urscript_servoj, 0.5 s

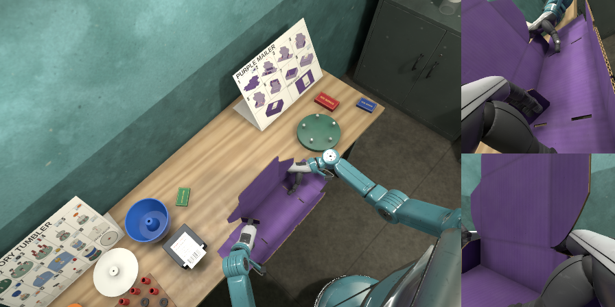R joints 43 4 3 53 81 -64 -44, 621 -85 828, -1 82 -58, 84 32 44, 68, tips 24 7 124, 21 92 126, 4 89 126. L joints 49 35 -41 91 68 -61 -25, 562 147 838, 7 -11 -99, -55 82 -13, 69, tips 15 -7 127, 21 -89 127, 5 -94 126. Torso joints 263. Base. Camera 327 288 2067, 39 -24 -89, -69 -71 -11
servoj([0.7538, 0.0696, 0.0451, 0.9232, 1.4116, -1.1185, -0.7602]) # right
rq_move(73) # right
set_thumb([0.024, 0.007, 0.124]) # right
set_index([0.021, 0.092, 0.126]) # right
set_middle([0.004, 0.089, 0.126]) # right
servoj([0.8625, 0.6094, -0.7136, 1.5797, 1.1924, -1.0584, -0.4401]) # left
rq_move(71) # left
set_thumb([0.015, -0.007, 0.127]) # left
set_index([0.021, -0.089, 0.127]) # left
set_middle([0.005, -0.094, 0.126]) # left
set_torso([0.263])
set_base([0.000, 0.000, 0.0000])

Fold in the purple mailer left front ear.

servoj([0.7511, 0.0644, 0.0495, 0.9035, 1.4148, -1.1123, -0.7870]) # right
rq_move(65) # right
set_thumb([0.015, 0.005, 0.124]) # right
servoj([0.7034, 0.7797, -0.5767, 1.6893, 1.2953, -0.9861, -0.3273]) # left
rq_move(146) # left
set_thumb([0.015, -0.017, 0.125]) # left
set_index([0.021, -0.074, 0.125]) # left
set_middle([0.004, -0.076, 0.125]) # left
